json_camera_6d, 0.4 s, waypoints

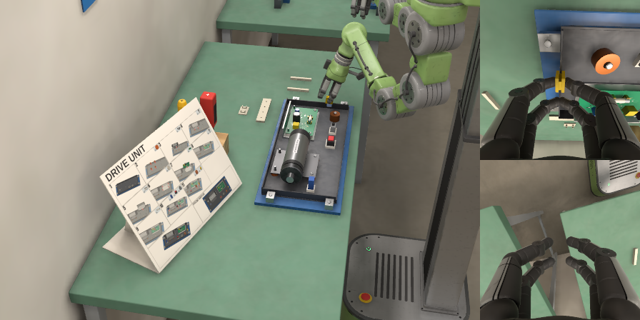R 469 -572 2510, 2 79 61, -43 55 -71, 19, tips 18 -18 146, 18 18 147, -18 17 147, -18 -17 146. L 295 -220 2230, -29 72 63, -20 60 -77, 7, tips 18 11 145, 18 -11 146, -18 -5 145, -18 4 145. Base. Camera 1246, -2 -79 -61
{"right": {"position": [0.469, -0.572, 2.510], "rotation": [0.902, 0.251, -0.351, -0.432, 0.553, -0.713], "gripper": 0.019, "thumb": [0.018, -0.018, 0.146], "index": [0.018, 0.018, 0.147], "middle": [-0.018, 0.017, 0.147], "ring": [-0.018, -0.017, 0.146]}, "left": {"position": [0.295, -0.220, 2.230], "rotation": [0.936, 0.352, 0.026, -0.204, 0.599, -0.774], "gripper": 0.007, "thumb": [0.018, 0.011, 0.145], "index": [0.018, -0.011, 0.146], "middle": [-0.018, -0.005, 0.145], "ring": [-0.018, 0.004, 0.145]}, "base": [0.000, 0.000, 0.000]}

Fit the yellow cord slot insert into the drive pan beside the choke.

{"right": {"position": [0.468, -0.572, 2.511], "rotation": [0.902, 0.250, -0.352, -0.431, 0.553, -0.713], "gripper": 0.020, "thumb": [0.018, -0.018, 0.146], "index": [0.018, 0.018, 0.147], "middle": [-0.018, 0.017, 0.147], "ring": [-0.018, -0.017, 0.146]}, "left": {"position": [0.294, -0.221, 2.230], "rotation": [0.936, 0.352, 0.023, -0.205, 0.596, -0.777], "gripper": 0.000, "thumb": [0.018, -0.021, 0.125], "index": [0.015, 0.034, 0.111], "middle": [-0.018, 0.037, 0.110], "ring": [-0.018, -0.037, 0.109]}, "base": [0.000, 0.000, 0.000]}
